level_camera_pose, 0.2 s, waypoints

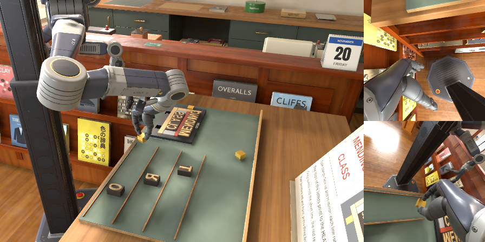R -110 558 857, -3 100 1, -75 -3 66, 8, tips 15 31 124, 15 63 125, 7 44 63, -10 41 57, -22 41 51. L -276 655 1253, -49 82 -29, -83 -54 -15, 96, tips 15 12 123, 21 -106 124, 4 -106 125, -13 -107 122, -28 -104 102. Base. Camera 645, 1 51 86, 100 -3 0
R473640464497600501425497566008t500500500i500500500m500500500r500500500l500500500 L431664563451582471417446485096t500500500i500500500m500500500r500500500l500500500 B500500500

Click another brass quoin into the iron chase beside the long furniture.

R485640507500600503491497600000t505536483i507467483m500499501r499502499
